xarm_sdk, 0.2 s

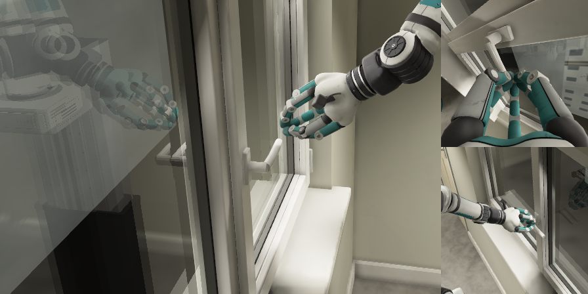R 284 -488 1378, -8 -82 -56, -95 -11 30, 10, tips 0 -15 146, 10 -4 145, 7 10 146, -7 10 146, -10 -4 145. Camera 1298 -267 1804, -86 -31 -41, -31 95 -8
arm.set_servo_cartesian([284.0, -488.3, 1377.6, 151.9, -50.4, -60.9])
arm.set_gripper_position(53)
arm.move_thumb(0.0, -14.9, 146.2)
arm.move_index(10.1, -3.9, 145.4)
arm.move_middle(7.0, 9.6, 145.9)
arm.move_ring(-7.0, 9.5, 145.9)
arm.move_little(-10.3, -4.0, 145.3)

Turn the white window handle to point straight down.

arm.set_servo_cartesian([262.1, -516.6, 1368.1, 151.8, -50.4, -60.9])
arm.set_gripper_position(58)
arm.move_thumb(0.0, -13.3, 146.3)
arm.move_index(13.4, -4.1, 146.7)
arm.move_middle(8.2, 10.9, 147.0)
arm.move_ring(-8.2, 10.8, 146.9)
arm.move_little(-12.6, -4.2, 146.7)
